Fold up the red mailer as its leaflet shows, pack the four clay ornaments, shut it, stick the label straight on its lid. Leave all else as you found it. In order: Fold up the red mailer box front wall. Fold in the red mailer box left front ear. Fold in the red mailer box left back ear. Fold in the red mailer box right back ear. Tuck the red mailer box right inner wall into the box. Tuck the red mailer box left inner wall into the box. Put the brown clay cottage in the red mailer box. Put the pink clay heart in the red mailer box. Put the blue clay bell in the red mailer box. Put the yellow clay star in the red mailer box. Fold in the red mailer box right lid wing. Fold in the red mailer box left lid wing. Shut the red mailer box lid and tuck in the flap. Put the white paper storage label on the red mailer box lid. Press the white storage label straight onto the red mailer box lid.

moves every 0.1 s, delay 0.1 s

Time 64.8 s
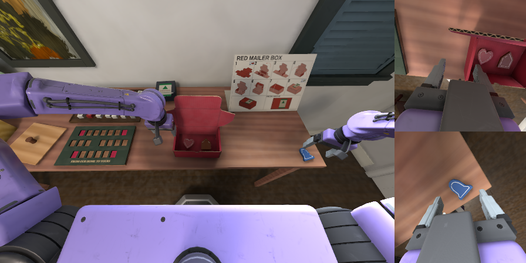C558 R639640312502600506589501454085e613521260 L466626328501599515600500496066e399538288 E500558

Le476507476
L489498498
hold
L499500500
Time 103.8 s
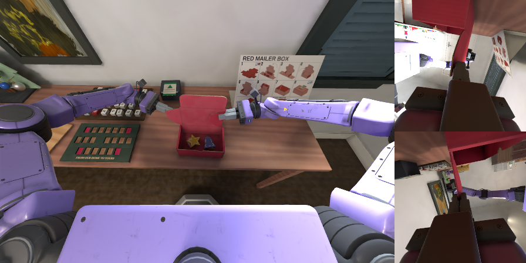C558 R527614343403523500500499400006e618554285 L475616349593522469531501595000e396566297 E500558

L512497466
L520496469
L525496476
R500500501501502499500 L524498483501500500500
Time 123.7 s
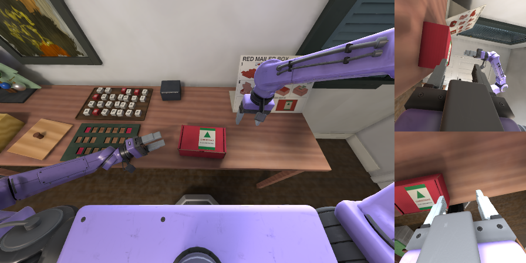C558 R556613333500600500600500492070e579507270 L466625321592500539500400500060e369578247 E500558

hold
hold
hold
hold
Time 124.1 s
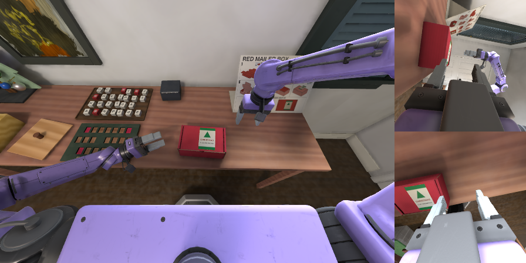C558 R556613333500600500600500492070e579507270 L466625321592500539500400500060e369578247 E500558

done
